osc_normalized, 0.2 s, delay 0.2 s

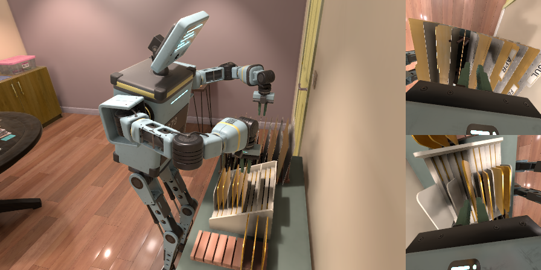R 456 -98 993, 1 0 -100, -99 -10 -1, 15. L 437 373 1045, -4 0 -100, 100 9 -4, 17. Base. Camera 647 -995 1686, -34 80 -49, 93 36 -5

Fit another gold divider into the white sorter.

[0.000, -0.001, -0.044, 0.000, 0.000, 0.000, 0.73, 0.000, 0.000, 0.000, 0.000, 0.000, 0.000, 0.70, 0.000, 0.000, 0.000]
